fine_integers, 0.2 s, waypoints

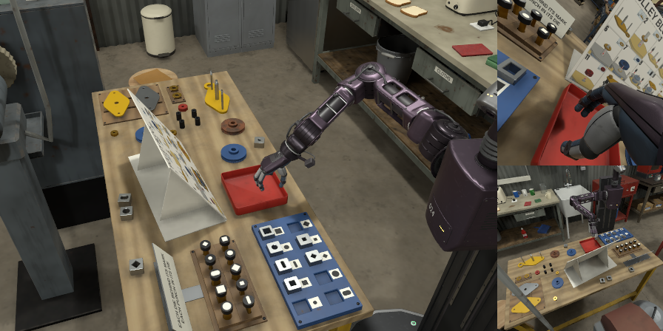R 479 -294 900, 1 0 -100, 100 8 1, 45, tips 13 10 104, 20 68 106, 6 68 105, -8 34 55, -18 33 50. Base. Camera 628 715 1843, -6 -76 -65, -100 7 1
47907,-29409,89972,21325,23014,64,4536,1269,1005,10447,1987,6791,10555,555,6810,10516,-800,3422,5515,-1815,3267,4966,0,0,0

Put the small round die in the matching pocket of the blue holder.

48001,-35405,90014,21857,22474,-3,4518,1272,958,10446,1990,6822,10557,557,6794,10514,-801,3438,5520,-1773,3235,4949,-3,14,-2
